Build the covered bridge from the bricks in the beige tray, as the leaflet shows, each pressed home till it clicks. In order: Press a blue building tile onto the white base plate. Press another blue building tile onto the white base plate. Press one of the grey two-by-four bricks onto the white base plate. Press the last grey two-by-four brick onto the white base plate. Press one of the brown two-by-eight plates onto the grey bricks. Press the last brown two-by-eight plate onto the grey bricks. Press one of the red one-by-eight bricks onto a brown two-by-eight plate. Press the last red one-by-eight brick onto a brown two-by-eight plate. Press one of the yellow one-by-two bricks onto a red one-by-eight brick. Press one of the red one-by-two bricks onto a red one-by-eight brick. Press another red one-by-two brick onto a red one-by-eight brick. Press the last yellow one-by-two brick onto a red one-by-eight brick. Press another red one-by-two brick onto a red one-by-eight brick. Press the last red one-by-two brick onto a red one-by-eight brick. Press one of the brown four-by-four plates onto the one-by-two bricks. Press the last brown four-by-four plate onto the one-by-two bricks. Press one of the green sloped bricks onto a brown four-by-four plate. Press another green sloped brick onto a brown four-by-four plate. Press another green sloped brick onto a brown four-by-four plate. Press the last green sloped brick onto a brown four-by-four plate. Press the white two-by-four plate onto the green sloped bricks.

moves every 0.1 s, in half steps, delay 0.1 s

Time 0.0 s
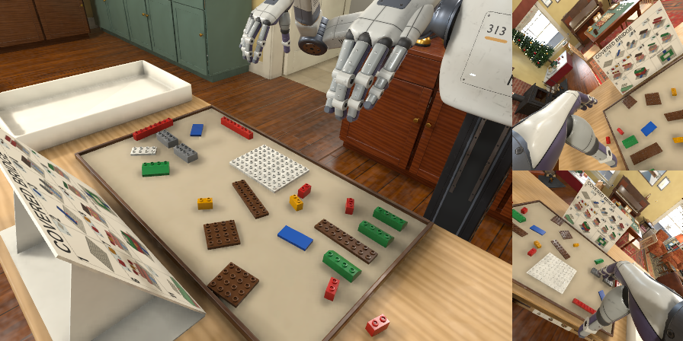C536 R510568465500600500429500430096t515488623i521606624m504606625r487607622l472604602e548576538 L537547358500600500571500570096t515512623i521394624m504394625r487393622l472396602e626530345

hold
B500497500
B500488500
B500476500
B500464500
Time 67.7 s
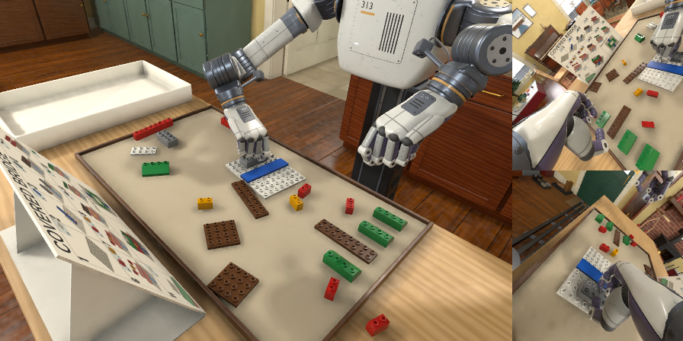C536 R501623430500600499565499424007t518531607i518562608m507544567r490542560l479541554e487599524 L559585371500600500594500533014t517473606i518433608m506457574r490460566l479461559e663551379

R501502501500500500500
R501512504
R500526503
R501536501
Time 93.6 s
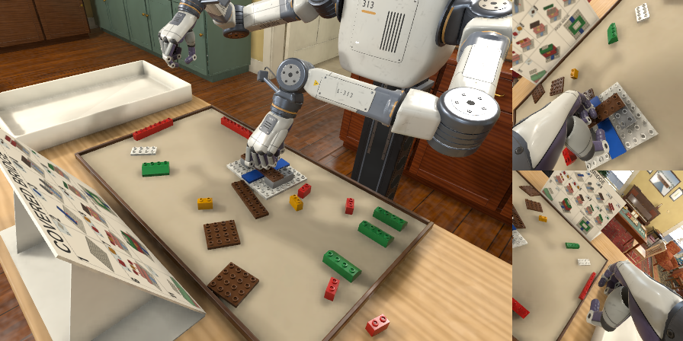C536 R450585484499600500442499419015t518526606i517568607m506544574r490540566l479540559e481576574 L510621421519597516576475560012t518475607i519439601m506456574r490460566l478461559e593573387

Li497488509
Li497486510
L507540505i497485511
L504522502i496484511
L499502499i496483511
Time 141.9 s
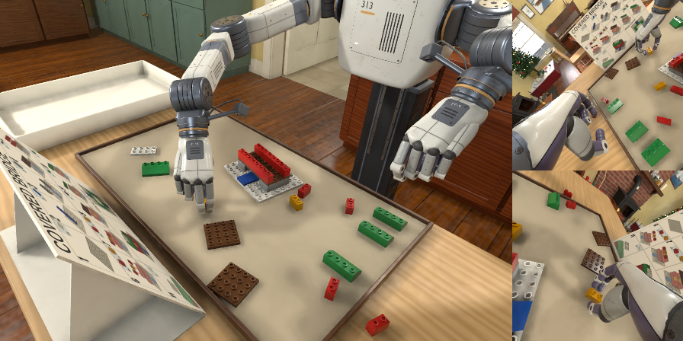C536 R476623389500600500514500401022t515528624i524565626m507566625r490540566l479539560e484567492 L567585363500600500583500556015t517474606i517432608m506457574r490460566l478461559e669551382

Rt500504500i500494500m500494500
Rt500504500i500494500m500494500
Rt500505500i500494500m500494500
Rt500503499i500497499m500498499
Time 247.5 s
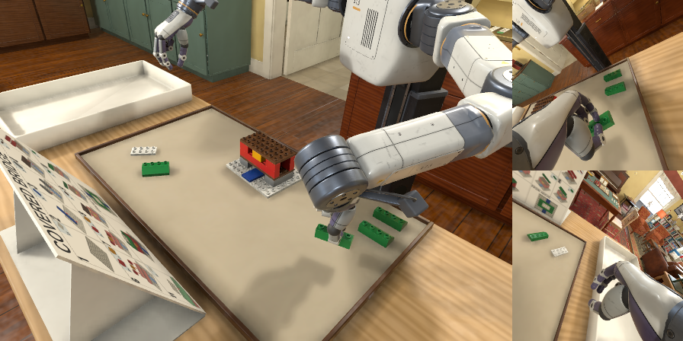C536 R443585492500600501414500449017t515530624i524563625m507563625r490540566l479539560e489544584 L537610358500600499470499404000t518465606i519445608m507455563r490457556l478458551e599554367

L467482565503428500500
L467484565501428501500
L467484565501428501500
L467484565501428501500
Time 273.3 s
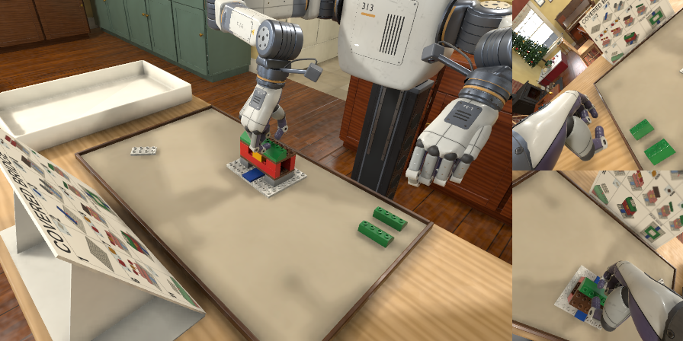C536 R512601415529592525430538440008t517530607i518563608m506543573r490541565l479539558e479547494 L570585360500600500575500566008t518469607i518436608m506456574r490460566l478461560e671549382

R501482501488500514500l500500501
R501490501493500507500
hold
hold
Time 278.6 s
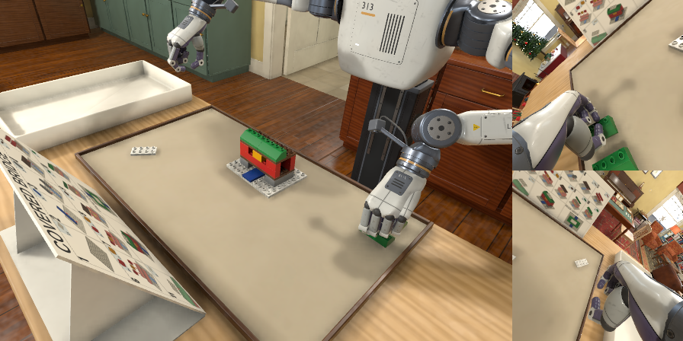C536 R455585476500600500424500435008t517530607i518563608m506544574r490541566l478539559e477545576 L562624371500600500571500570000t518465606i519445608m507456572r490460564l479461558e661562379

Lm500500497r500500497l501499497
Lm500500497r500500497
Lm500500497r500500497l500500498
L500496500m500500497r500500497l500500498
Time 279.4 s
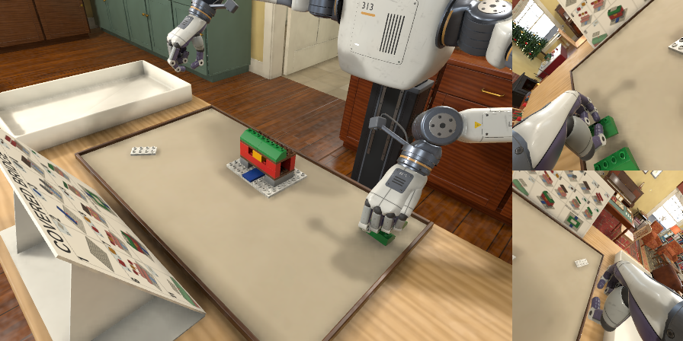C536 R455585476500600500424500435008t517530607i518563608m506544574r490541566l478539559e477545576 L562622371500600500571500570000t518465607i519446608m507456565r491460558l479460552e662561379

L482440519m500499498r499499499l500499499
L463438539
L445448558
L433458572r500498499l500499500
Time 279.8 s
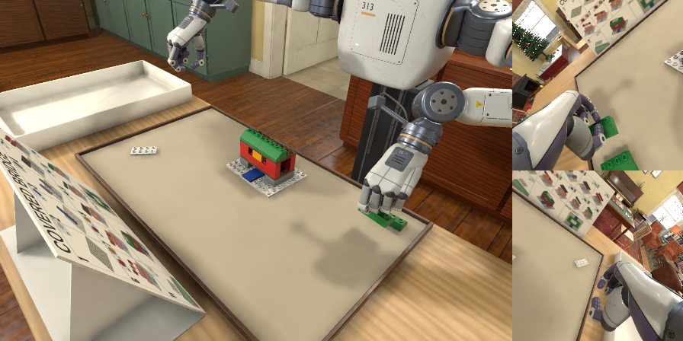C536 R455585476500600500424500435008t517530607i518563608m506544574r490541566l478539559e477545576 L557610376500600500571500570000t518465607i519446608m507455563r490459557l478459551e655559377

L428460576e401496479
L428460576
L429460577
L429462577500498500500
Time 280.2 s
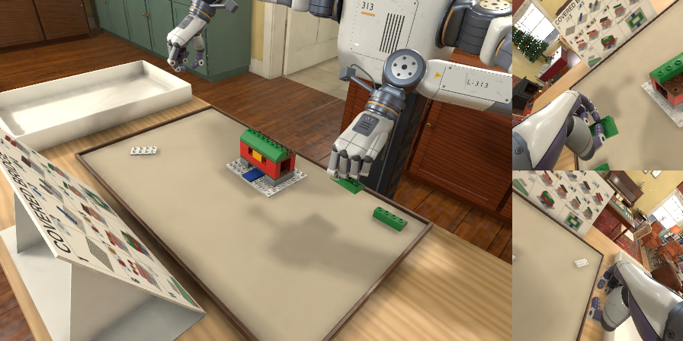C536 R455585476500600500424500435008t517530607i518563608m506544574r490541566l478539559e477545576 L543602391500600500571500570000t518465607i519446608m507455563r490457556l478458551e635559374

L428464576
L427470577e385488512
L426478580
L429486577
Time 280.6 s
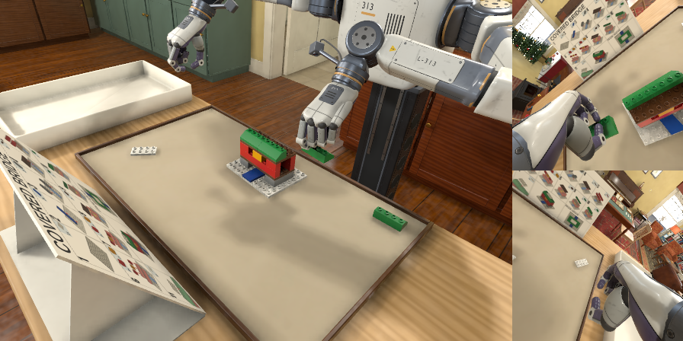C536 R455585476500600500424500435008t517530607i518563608m506544574r490541566l478539559e477545576 L529596406500600500570500571000t518465607i519446608m507455563r490457556l478458551e612557376

L434494570
L448502555
L467514535
L484518518
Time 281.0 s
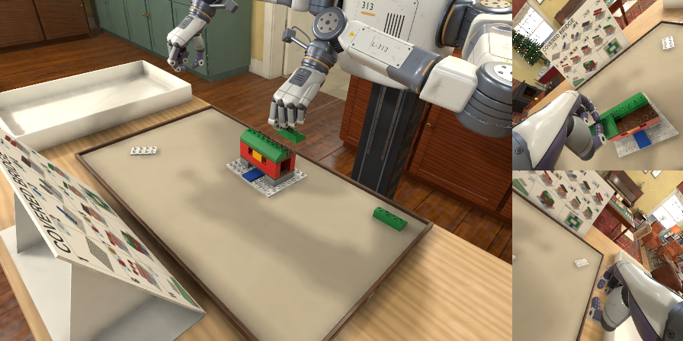C536 R455585477500600500424500435008t517530607i518563608m506544574r490541566l478539559e477545576 L517595419500600500570500571000t518465607i519446608m507455563r490457556l478458551e596558382

L494516505
L499508501
hold
hold
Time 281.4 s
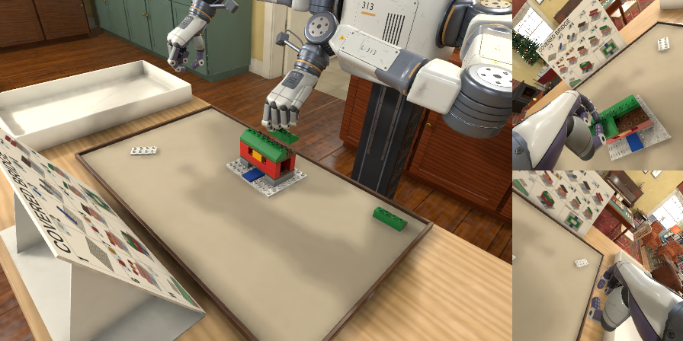C536 R455585476500600500424500435008t517530607i518563608m506544574r490541566l478539559e477545576 L516598420500600500570500571000t518465607i519446608m507455563r490457556l478458551e595560382

hold
L503504497497498503500
L504508499494496503500
L504516499494498503500
L500522500e499502501
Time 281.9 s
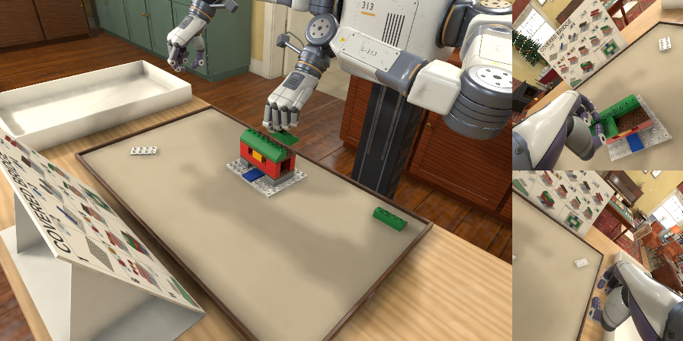C536 R455585476500600500424500435008t517530607i518563608m506544574r490541566l478539559e477545576 L516599420499600498569502572000t518465607i519446608m507455563r490457556l478458551e595560383

L501524499
L499520499
L496514496
L493508493
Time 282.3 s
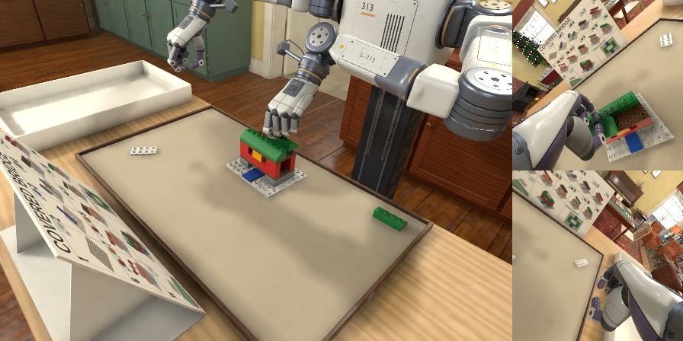C536 R455585476500600500424500435008t517530607i518563608m506544574r490541566l478539559e477545576 L516603420498600497569503572000t518465607i519446608m507455563r490457556l478458551e596561382

L493504493
L494504497
L497506500
L500508500
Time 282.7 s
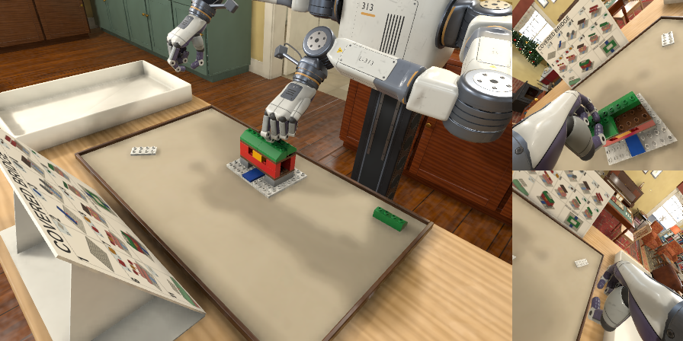C536 R455585476500600500424500435008t517530607i518563608m506544574r490541566l478539559e477545576 L515604419498600497569503572000t518465607i519446608m507455563r490457556l478458551e596562383

L500506500
hold
hold
hold
hold
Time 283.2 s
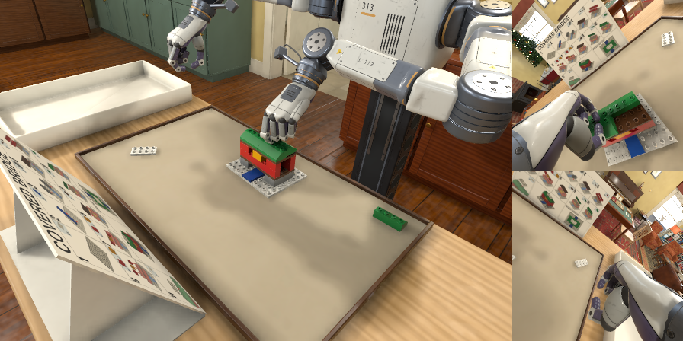C536 R455585476500600500424500435008t517530607i518563608m506544574r490541566l478539559e477545576 L515604418498600497569503572000t518465606i519446608m507455563r490457556l478458551e596562383

L501504499500498500500
L501504499500496500500
hold
L501504499
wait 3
Lt501498499i500503498
Lt500501500i500501500
Lt500502500i500498500
Lt500504500i500495500
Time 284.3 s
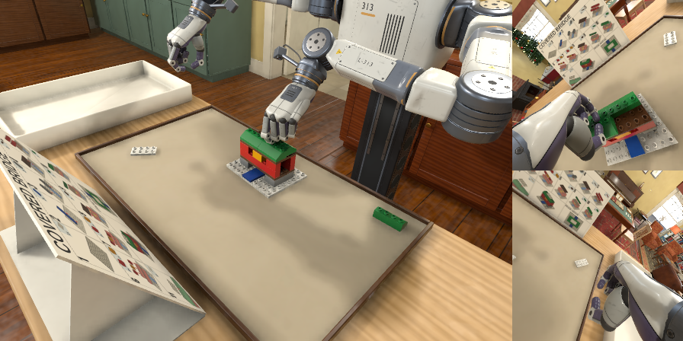C536 R455585477500600500424500435008t517530607i518563608m506544574r490541566l478539559e477545576 L515604418498600497568504573000t518466606i519446608m507455563r490457556l478458551e596562383

Lt500504501
Lt500501500
Lt500499500i500497501
hold
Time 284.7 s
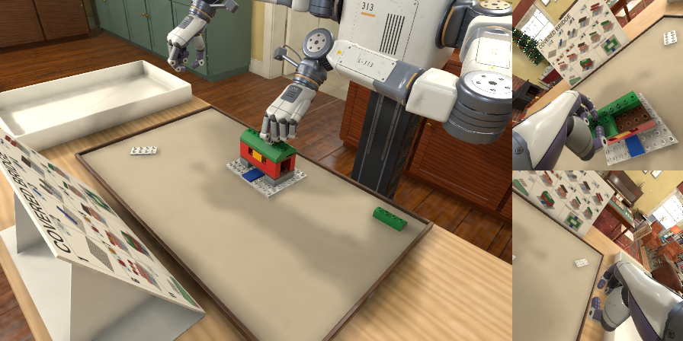C536 R455585477500600500424500435008t517530607i518563608m506544574r490541566l478539559e477545576 L515605418498600497568504573004t518468606i519442607m507455563r490457556l478458551e596562383

L500496500
L500488500
L506488503493502507500i500498501m500500501
L521496511478508520500i499498500m500501505r500501502l500500503
L532508517467514532500m500502507r500502506l501502505
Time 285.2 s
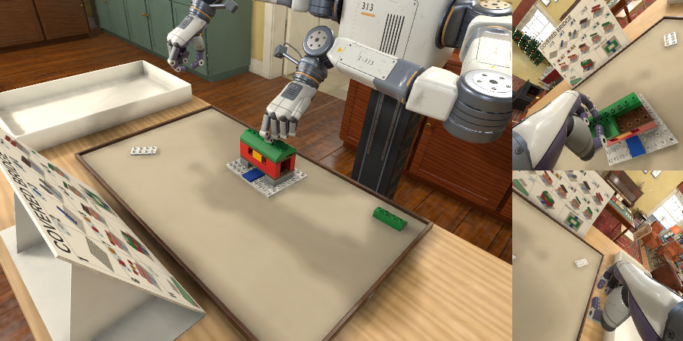C536 R455585476500600500424500435008t517530607i518563608m506544574r490541566l478539559e477545576 L516603419495600494569508572005t518467606i519439609m507455563r490457556l478458551e597562382

L537510520464516541500i499500499m500502508r500501504l501503504
L529512517471514534500m500500506r500503504l501502504e524518494
L517516509m500499504r500502504l500500503e513508496
L503522503
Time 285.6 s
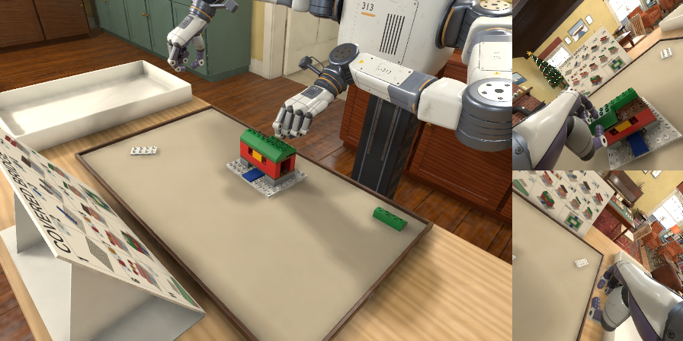C536 R455585476500600500424500435008t517530607i518563608m506544574r490541566l478539559e477545576 L521605421471592475570539561005t518468606i518439608m507457572r490460562l479461557e601565381

L500528500500500500500l500500502
L500528500m500500501r500499502
L501530499
L499530496i499498503
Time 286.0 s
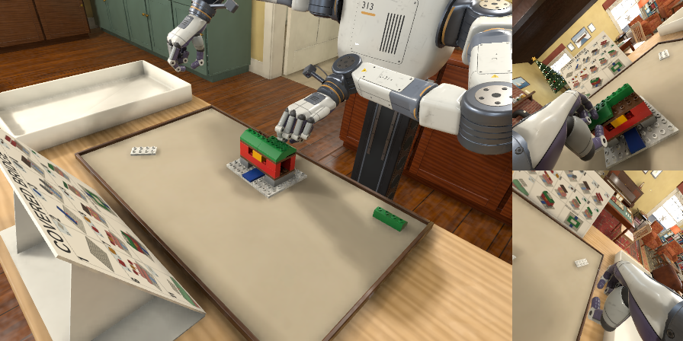C536 R456585477500600500424500435008t517530607i518563608m506544574r490541566l478539559e477545576 L521608422469591474569540560004t518468606i519440606m507456574r490460565l479460559e602568381

L497530494
L496528493i499498504
Li499497505
hold
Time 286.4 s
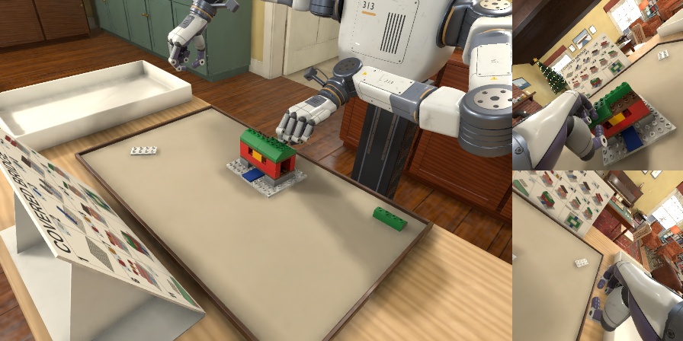C536 R456585477500600500424500435008t517530607i518563608m506544574r490541566l478539559e477545576 L521609422468591473569542559004t518467606i519441605m507456574r490460566l479461559e602568381

Li498496506
hold
hold
L500510497i498495506
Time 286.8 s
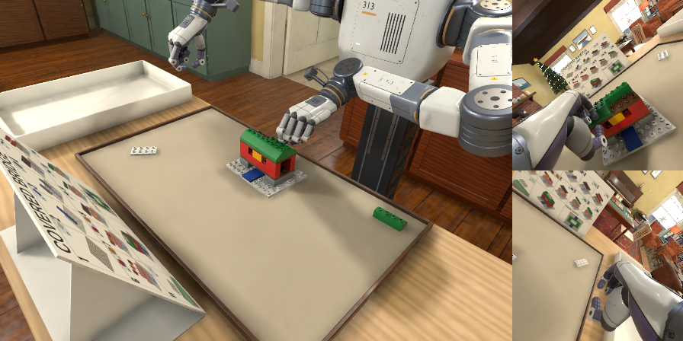C536 R456585477500600500424500435008t517530607i518563608m506544574r490541566l478539559e477545576 L521609422468591474569542559004t518467606i518441606m507456574r490460566l479461559e602568381

L503496500
L500484500i498495506e493484498
L497478497i499496503
L492480491i500499500
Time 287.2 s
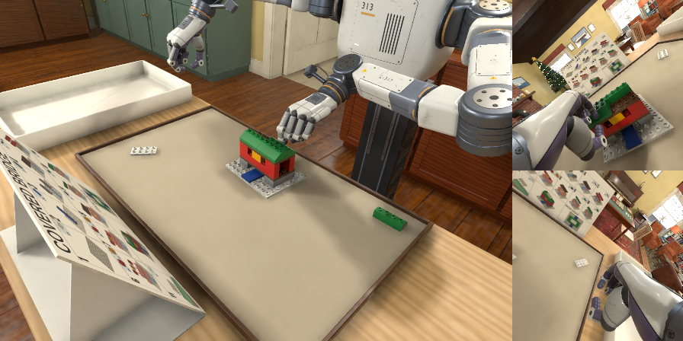C536 R455585476500600500424500435008t517530607i518563608m506544574r490541566l478539559e477545576 L522607422470592474569539560007t518467606i517435613m507456574r490460566l479461559e601566381

L487492485i501503496
L487512485
L493530493i501503497
L499534499
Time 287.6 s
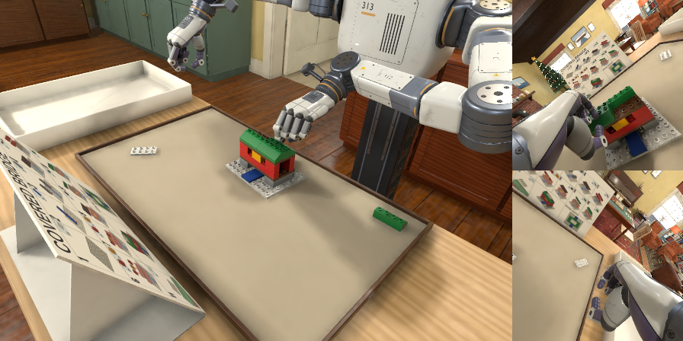C536 R455585476500600500424500435008t517530607i518563608m506544574r490541566l478539559e477545576 L520607420470592474569540560005t518468606i518439607m507456574r490460566l479461559e602567381

L503536500
L501538499e501510501
L500540497t499500500
Li499502504
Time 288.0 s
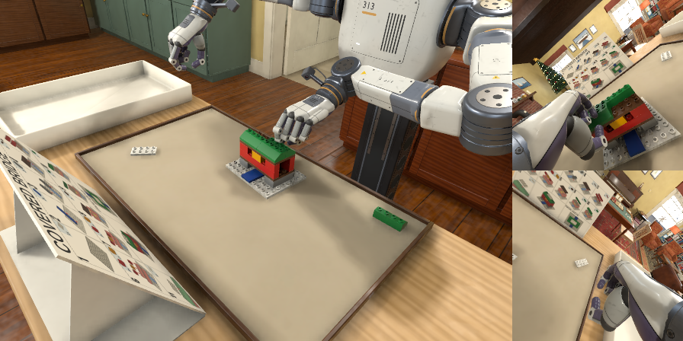C536 R456585477499600500424500435008t517530607i518563608m506544574r490541566l478539559e477545576 L520608420467591473568542560005t518468606i518438604m507456574r490460566l479461559e602567381

Li499502505
Li499502506
Li499502507
hold
L500526497i499502507
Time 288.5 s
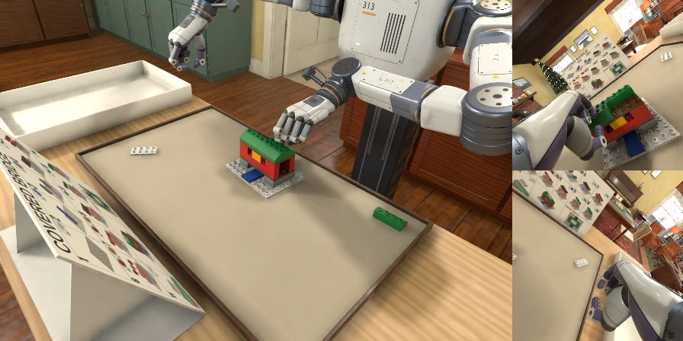C536 R456585477499600500424500435008t517530607i518563608m506544574r490541566l478539559e477545576 L520608420467590473568543560005t517468606i518438606m507456574r490460566l479461559e602567381

L499510499
L499496499i499503506
L499490499
L499482499505500493500i500501502
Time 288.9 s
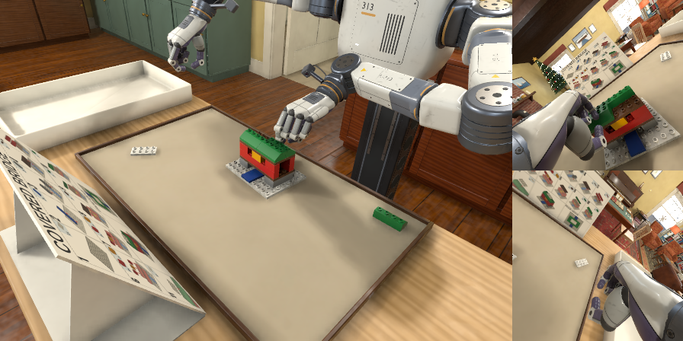C536 R455585477500600500424500435008t517530607i518563608m506544574r490541566l478539559e477545576 L520606421470592474569540560004t517468606i518441612m507456574r490460566l479461559e602566381

L499472499508500490500i500499500
L497466497512500486500i500498498e499470496
L497468497514500482500i500498496e497466494
L497476497512500484500
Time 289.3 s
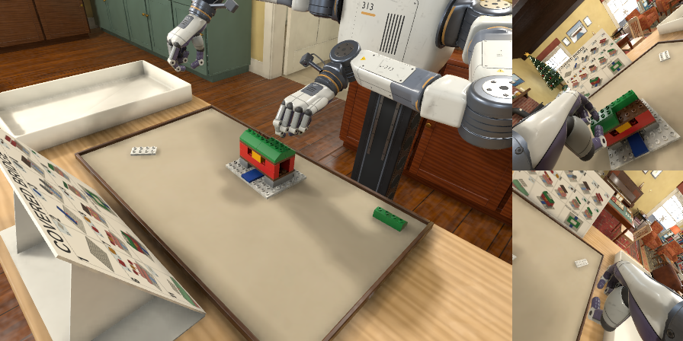C536 R455585476500600500424500435008t517530607i518563608m506544574r490541566l478539559e477545576 L520601420477595481572530563005t517468606i518439610m507456574r490460566l479461559e601561380

L499486499509500489500
Li500500499
hold
hold
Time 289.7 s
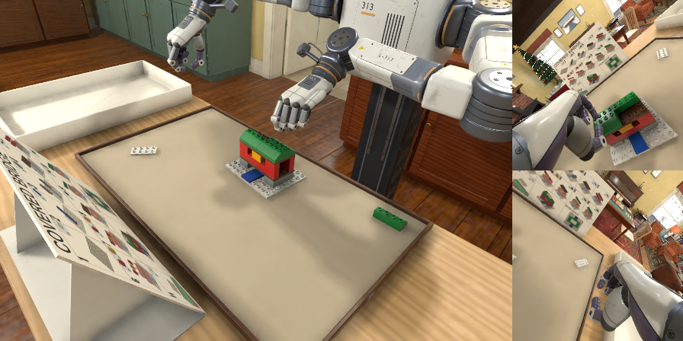C536 R455585476500600500424500435008t517530607i518563608m506544574r490541566l478539559e477545576 L520599420482597484573524564005t517468606i518439608m507456574r490460566l479461559e601560380

hold
hold
L500502500
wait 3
R488500511 L512492492t501501500i500498500
R476500524 L525484483501500499500
R461500540 L549484464504498496500t500501500
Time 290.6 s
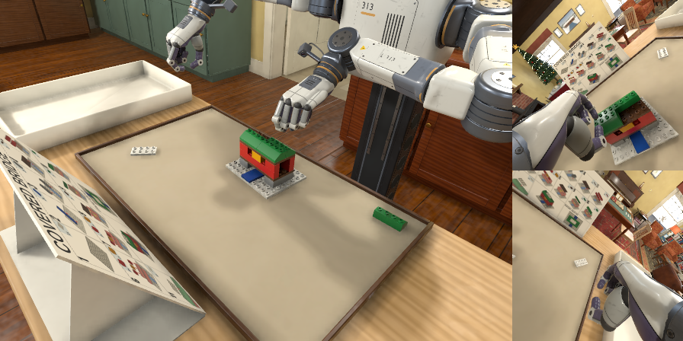C536 R453585478500600500424500435008t517530607i518563608m506544574r490541566l478539559e478545578 L522598419482597485573523564006t518468606i518438608m507456574r490460566l479461559e604559379

R455500549 L566494451505498493500e586486473
R458500543 L581508438506498492500e612490475
R469500531 L586516434506496492500e620492481
R485500516 L587528432509496492500e626496491
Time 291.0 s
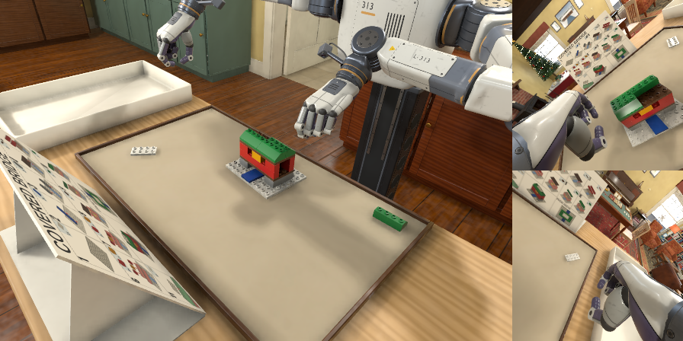C536 R445585487500600500424500435008t517530607i518563608m506544574r490541566l478539559e481546584 L537598408487598488573518566007t517469606i518437608m507456574r490460566l479461559e624557374

R494500505 L586536434509496492500
L586540434509496492500
L585538436508496490500
L585540436508496490500
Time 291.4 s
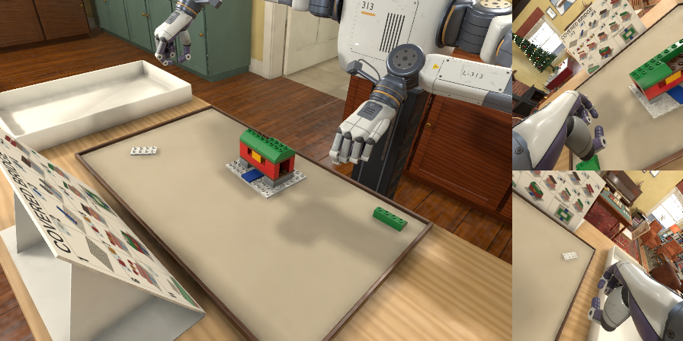C536 R445585487500600500424500435008t517530607i518563608m506544574r490541566l478539559e481546584 L554606395493600494572509569007t517469606i518437608m507456574r490460566l479461559e649557375

L583540436508496490500
L577540442507498493500
L568538450507498493500
L546538467
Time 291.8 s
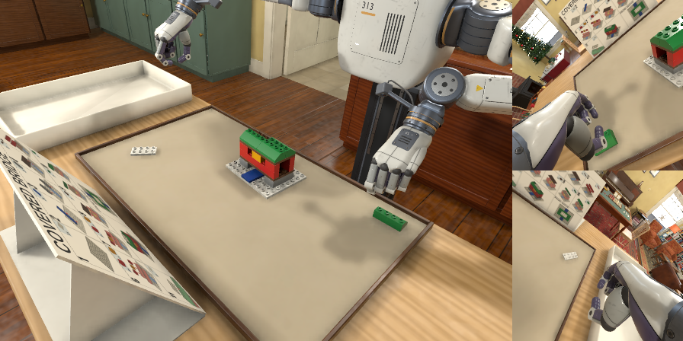C536 R445585487500600500424500435008t517530607i518563608m506544574r490541566l478539559e481546584 L569613384498600499571502570007t517469606i518437608m507456574r490460566l479461559e668556382

L522536483503498497500
L506526495
L500514497
L499506499
